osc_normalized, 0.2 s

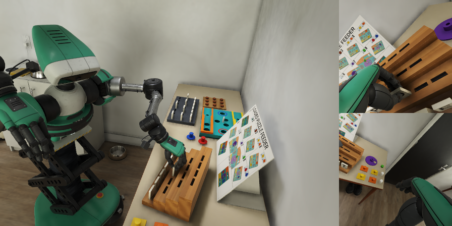R 438 -348 366, 0 0 -100, 100 0 0, 96, tips 15 -12 123, 21 106 124, 4 106 125, -13 107 122, -28 104 102. L 654 64 96, 5 11 -99, -97 -25 -7, 3, tips 14 -37 124, 24 -54 126, 6 -56 125, -10 -42 56, -22 -42 50. Base. Camera 972 -601 755, -42 77 -48, 86 51 7

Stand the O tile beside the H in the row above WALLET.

[0.000, 0.000, 0.000, 0.000, 0.000, 0.000, -1.00, 0.000, 0.000, 0.000, 0.000, 0.000, 0.000, 0.000, 0.000, 0.000, 0.000, 0.000, 0.000, 0.000, 0.000, 0.000, -0.001, 0.001, -0.033, 0.000, 0.000, 0.000, 1.00, 0.000, 0.000, 0.000, 0.000, 0.000, 0.000, 0.000, 0.000, 0.000, 0.000, 0.000, 0.000, 0.000, 0.000, 0.000, 0.000, 0.000, 0.000]
